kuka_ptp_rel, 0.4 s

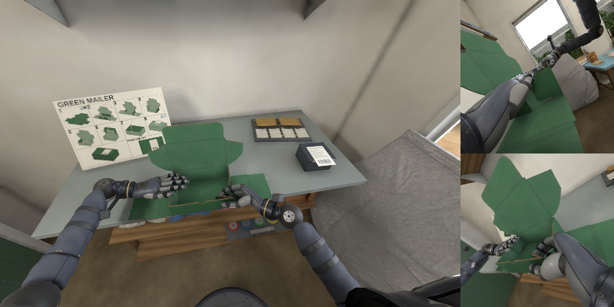R joints -10 20 -14 115 74 -37 23, 428 -40 897, 1 97 -26, 100 -1 1, 20, tips 15 34 125, 21 70 126, 4 68 126, -13 63 122, -27 59 109. L joints 26 31 -22 71 111 -83 -84, 492 157 846, -8 -61 -79, -7 79 -60, 27, tips 46 -106 75, 26 -144 97, 4 -153 102, -18 -145 98, -40 -123 85. Torso joints 712. Base. Camera 126 -15 1427, 70 -11 -70, -16 -99 0

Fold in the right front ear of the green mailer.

R: PTP_REL {A1 0.04, A2 0.01, A3 0.01, A4 -0.07, A5 0.08, A6 0.00, A7 -0.04}
R: GRIP(0.4)
R: SET_thumb({thumb_x 1.0, thumb_y 11.2, thumb_z -4.8})
R: SET_index({index_x -0.8, index_y -8.5, index_z -2.4})
R: SET_middle({middle_x 0.0, middle_y -4.2, middle_z -1.0})
R: SET_little({little_x -0.1, little_y 7.8, little_z 0.0})
L: PTP_REL {A1 0.05, A2 -0.04, A3 -0.03, A4 -0.08, A5 -0.02, A6 0.00, A7 -0.01}
L: GRIP(35.4)
L: SET_thumb({thumb_x 0.5, thumb_y 0.1, thumb_z -0.6})
